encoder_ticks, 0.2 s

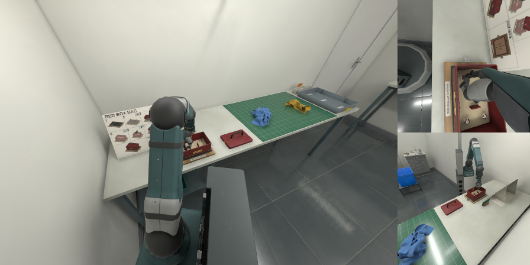R joints 88 30 99 51 -73, 51 -477 94, -58 15 -80, 77 -22 -60, 0, tips 33 78 95, 29 110 121, 5 41 64. Torso joints 563. Base. Head -83 41. Camera -49 91 723, 9 -75 -66, -99 -12 0
3047,2387,3177,2624,1223,0,33,78,95,29,110,121,5,41,64,563,0,0,2048,1104,2517

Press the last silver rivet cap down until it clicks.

3047,2390,3177,2625,1218,0,33,77,95,27,111,121,5,41,64,563,0,0,2048,1104,2517
